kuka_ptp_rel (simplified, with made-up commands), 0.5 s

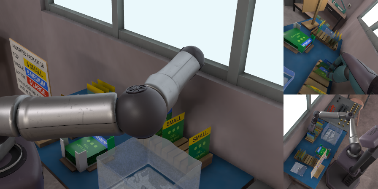R joints 41 78 84 80 -45 72 -71, 562 89 129, 1 -4 -100, -21 98 -4, 0, tips 15 37 125, 17 51 125, 6 43 71, -10 40 64, -21 40 57. Torso joints 682. Base. Camera 51 -711 707, 43 77 -48, 87 -49 1

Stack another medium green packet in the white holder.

PTP_REL {A1 -0.05, A2 -1.39, A3 2.37, A4 -0.67, A5 0.53, A6 2.36, A7 1.37}
SET_index({index_x 0.2, index_y 1.1, index_z -0.3})
SET_middle({middle_x -0.3, middle_y 0.1, middle_z -4.6})
SET_ring({ring_x 0.1, ring_y -0.1, ring_z -4.1})
SET_little({little_x -0.2, little_y -0.4, little_z -2.5})
SET_torso({t1 1.3})
